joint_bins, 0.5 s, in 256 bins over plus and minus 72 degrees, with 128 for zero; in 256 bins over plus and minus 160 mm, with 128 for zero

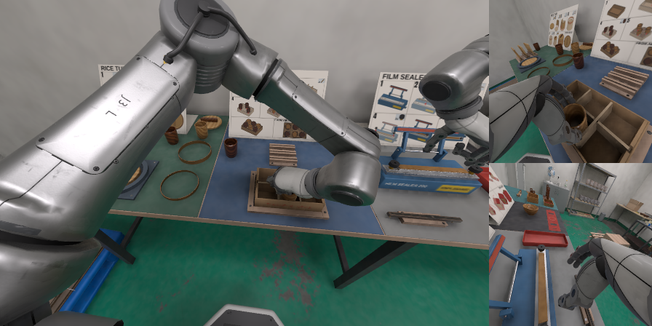R joints 117 79 -122 92 -96 100 -29, 563 -512 182, 22 -18 -96, -53 -85 4, 70, tips 12 8 134, 26 94 136, 7 94 135, -11 43 71. L joints 116 11 -99 97 -92 94 1, 481 -90 74, 33 -13 -93, -37 -93 0, 54, tips 12 -13 134, 27 -83 136, 7 -83 136, -11 -47 60. Torso joints 593. Base. Head 6 43. Camera 137 6 496, 72 8 -69, 11 -99 0

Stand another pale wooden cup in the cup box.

125 123 131 136 128 125 136 183 128 128 128 128 128 128 128 128 128 128 128 128 132 133 131 130 131 130 124 186 127 133 128 127 120 128 128 120 128 128 130 135 128 128 128 128 128 128
